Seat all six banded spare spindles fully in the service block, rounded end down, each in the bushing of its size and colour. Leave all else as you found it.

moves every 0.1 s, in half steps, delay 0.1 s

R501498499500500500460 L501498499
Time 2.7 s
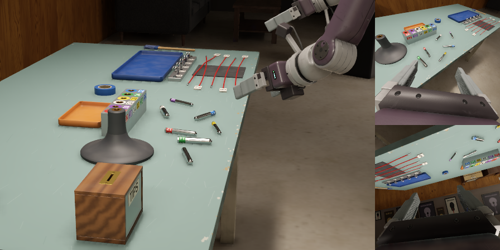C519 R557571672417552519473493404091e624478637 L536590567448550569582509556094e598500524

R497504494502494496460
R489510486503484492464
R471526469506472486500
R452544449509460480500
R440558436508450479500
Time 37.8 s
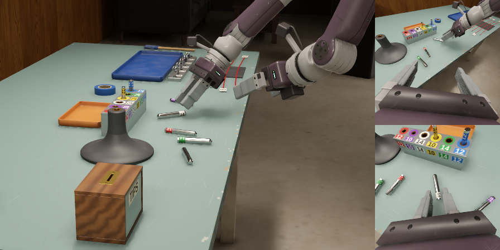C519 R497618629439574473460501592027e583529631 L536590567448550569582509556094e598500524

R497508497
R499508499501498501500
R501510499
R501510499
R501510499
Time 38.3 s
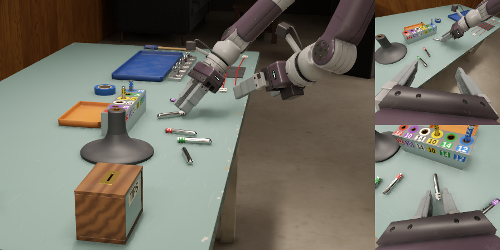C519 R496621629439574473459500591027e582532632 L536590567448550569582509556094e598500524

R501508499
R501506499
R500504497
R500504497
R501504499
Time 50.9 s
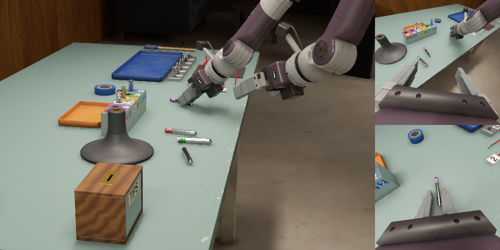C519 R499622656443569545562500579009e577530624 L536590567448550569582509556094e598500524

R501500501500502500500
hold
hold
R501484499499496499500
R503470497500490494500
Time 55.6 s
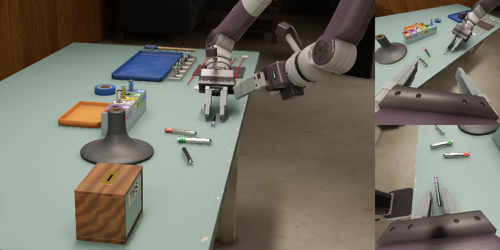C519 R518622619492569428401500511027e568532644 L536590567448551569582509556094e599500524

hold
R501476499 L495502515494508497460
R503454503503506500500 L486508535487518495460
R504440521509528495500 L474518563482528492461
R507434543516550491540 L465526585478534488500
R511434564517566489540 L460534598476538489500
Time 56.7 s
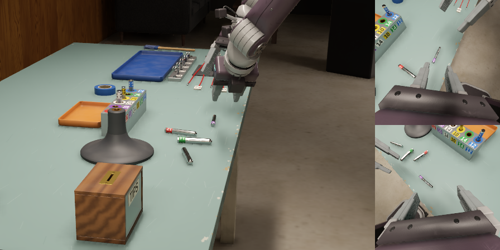C519 R522598643452580465440500580094e591496643 L521604603493575566600505505040e569515547

R519456578501572510500 L483552546492524494500
R519462570500566511500 L494544522494514497500
R517470558498558513500 L498524507499506499500
R513478546497550514500 L500508500500502500500
R508488529498536513500
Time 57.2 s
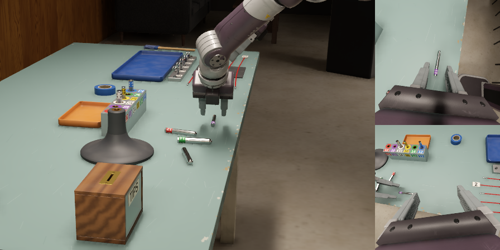C519 R526588661433574499496499600094e602490640 L517615612507579561599499489040e563528552

R504496516500522508500
R503498506500510503500
R501498501
hold
hold
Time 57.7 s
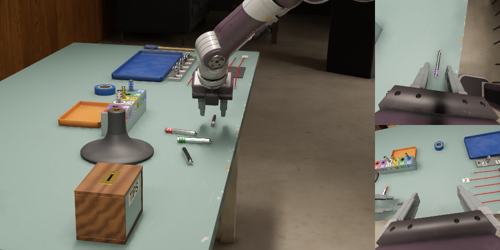C519 R527588664430571508511500599094e604490639 L517615611507579561599500489040e563528553

hold
hold
L503496497
hold
L503496497
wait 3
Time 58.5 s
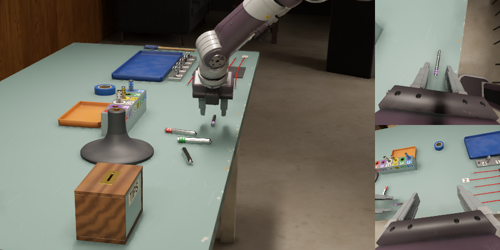C519 R527588664430571508511500599094e604490638 L517615611507579561599500489040e563528552

L503502497501500501487
L503506497
L501508499500502500500
L501508499
L501510499500502500500
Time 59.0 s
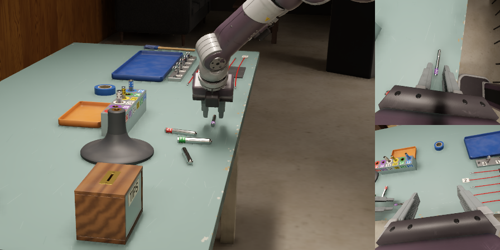C519 R527588664430571508511500599094e604490638 L517617611508579561599500488027e562529553

L500510497
L502510496501502501500
L503510497
L501510499
L501508499
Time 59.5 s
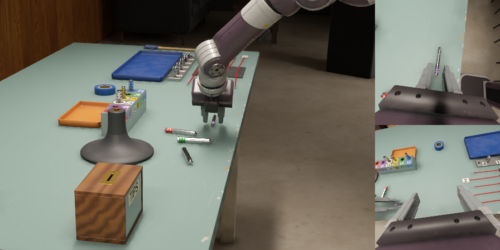C519 R527588664430571508511500599094e604490638 L517620611508579561599500487027e562532553

L501508499
L504508499
L504506499
L501506499
L501498499
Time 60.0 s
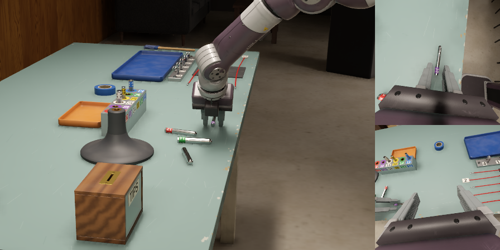C519 R527587664430571508511500599094e604490638 L518622611508578562599500487027e561533553

hold
hold
hold
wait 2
L501498499500500500473
hold
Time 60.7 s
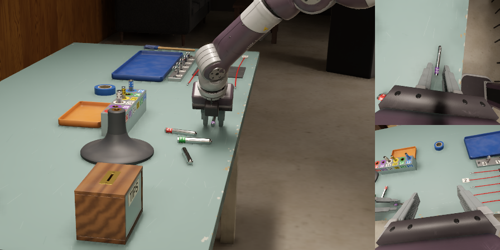C519 R527588664430571508511500599094e604490638 L518622611508579561599500487027e562533553

hold
hold
hold
hold
L501480499
L499460496498504504500
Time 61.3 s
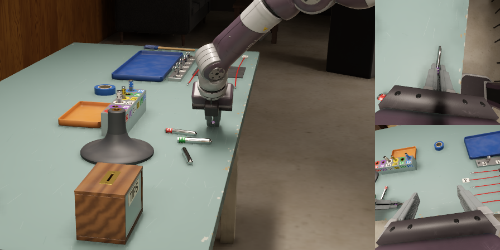C519 R527588664430571508511500599094e604490638 L517620611508579561599500487009e562532553

L489442494491514517500
L476430489484526529500
L459426486476536542500
L445432483472542549500
L435442481470544553500
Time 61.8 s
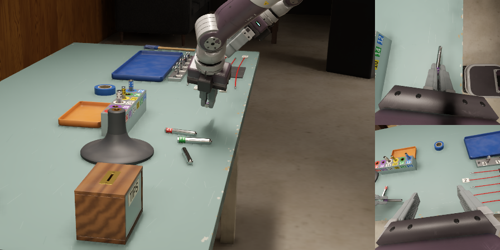C519 R527588664430571508511500599094e604490638 L511606609500587550592520465009e565521554

L430450481470544553500
L427454481470544553500
L424458481469544554500
L423462482467544556500
L423466482466542554500
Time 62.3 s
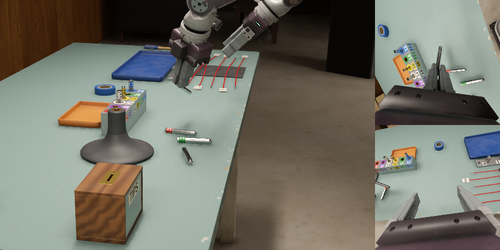C519 R527588664430571508511500599094e604490638 L490593605470591530548541423009e565521556

L423470482466542554500
L421472484463542554500
L421478484463542554500
L421482486463540554500
L428492488465536550500
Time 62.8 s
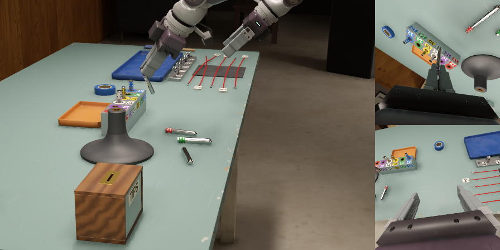C519 R527588664430571508511500599094e604490638 L469587601439577520497524403009e563527557

L438500493468532544500
L455508496475524535500
L470512498482516525500
L484508498491508514500
hold
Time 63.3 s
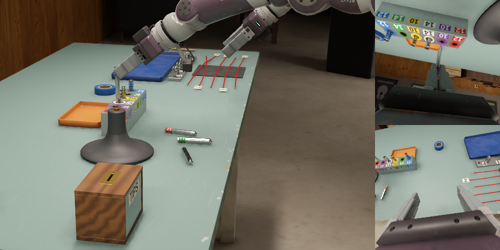C519 R527588664430571508511500599094e604490638 L458590601424562520475500403009e561537558

hold
hold
hold
L503504500
L504510502
L506508500
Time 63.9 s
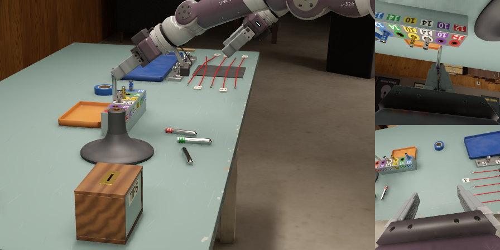C519 R527588664430571508511500599094e604490638 L458591601424562520475500403009e561538558

L504504499
L503510497
L503516497
L503518497
L503518497
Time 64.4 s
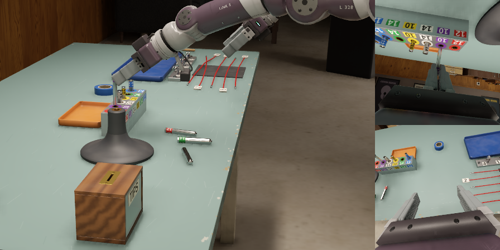C519 R527588664430571508511500599094e604490638 L458595601424562520475500403009e561540558

L501518499
L503516497
L503512497
L503510497
L503508497
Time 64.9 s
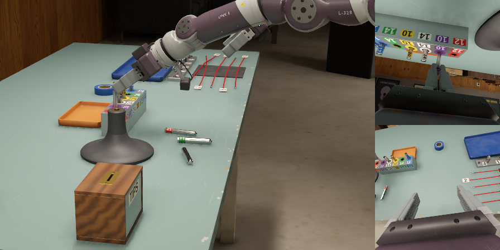C519 R527588664430571508511500599094e604490638 L458599601424562520475500403009e560544559

L503506497
L504506499
L504506499
L503504497
L503502497
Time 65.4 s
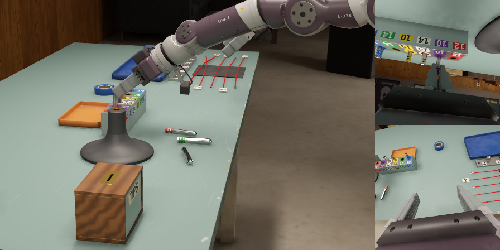C519 R527588664430571508511500599094e604490638 L458601601424562520475500403009e560546559

hold
hold
hold
L503500497
L503502497
L503504497
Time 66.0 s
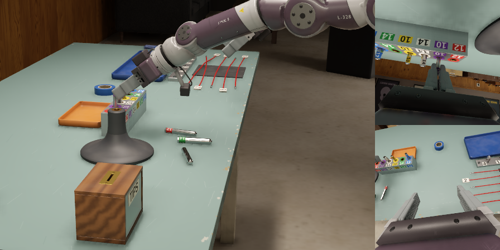C519 R527588664430571508511500599094e604490638 L458602601424562520475500403009e560546559

L503504497
L503502497
L503502497
L503502497
L503504497
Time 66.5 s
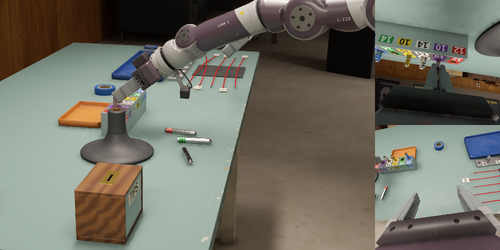C519 R527588664430571508511500599094e604490638 L458604601424562520475500403009e560547559

L503504497
L503504497
L503502497
L503502497
L503502497
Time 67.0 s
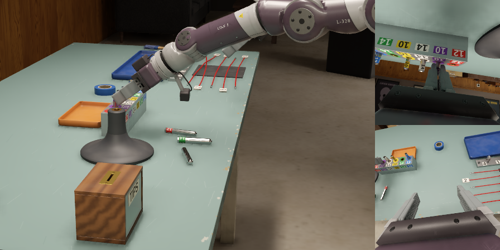C519 R527588664430571508511500599094e604490638 L458605601424562520475500403009e560549559

L503502497
L503502497
hold
hold
L503502497
L503506497
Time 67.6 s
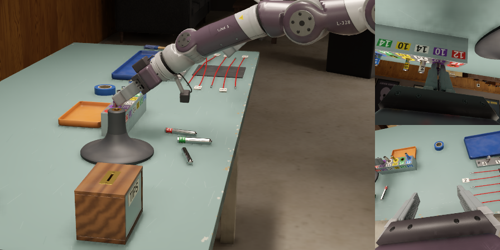C519 R527588664430571508511500599094e604490638 L458606601424562520475500403009e560550559

L503510497
L503512497
L503514497
L504514499499500499500
hold
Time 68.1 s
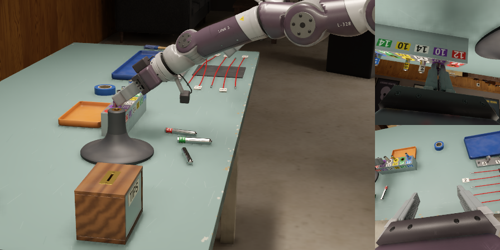C519 R527587664430571508511500599094e603491639 L458606601423561520475500403009e560551559

hold
hold
L503502497499500499500
L503506497500500497512
hold
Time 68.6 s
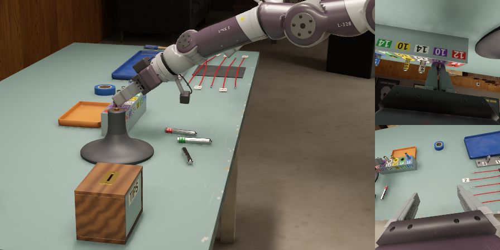C519 R527588664430571508511500599094e603491639 L458606601423561520475500403020e560551559

L503504497
L506500497
hold
hold
hold
L510490496
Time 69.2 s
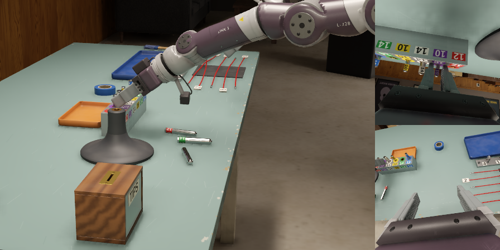C519 R527588664430571508511500599094e604490638 L458607601423561520475500403021e560551559

L519480493497502500500
L531464490486510502500
L544458486472520505519
L549462482456532506500
L549476479445542505500
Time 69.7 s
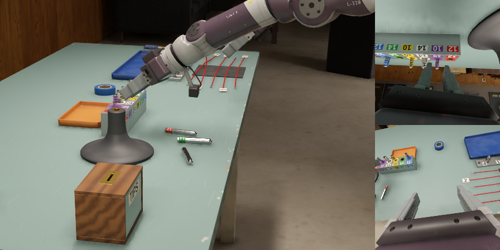C519 R527588664430571508511500599094e604490639 L466599599424562518463481409040e566537557

L549488476440548507500
L547494474439548508500
L547496474439548508500
L546498476440550507500
L546502476440550507500
